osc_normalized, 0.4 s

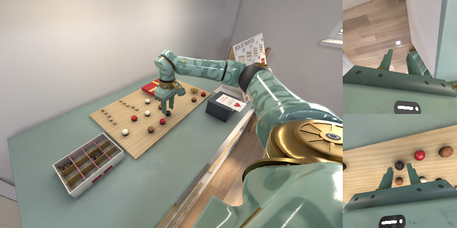R 527 -393 849, 0 0 -100, -8 100 0, 38. L 550 311 888, 0 -1 -100, -45 -89 1, 38. Base. Head -46 42. Camera 188 -61 1239, 51 -54 -67, -72 -69 0

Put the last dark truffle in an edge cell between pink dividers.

[0.005, 0.001, -0.062, 0.000, 0.000, 0.000, 0.31, 0.000, 0.000, 0.000, 0.000, 0.000, 0.000, 0.31, 0.000, 0.000, 0.000, 0.000, 0.000]
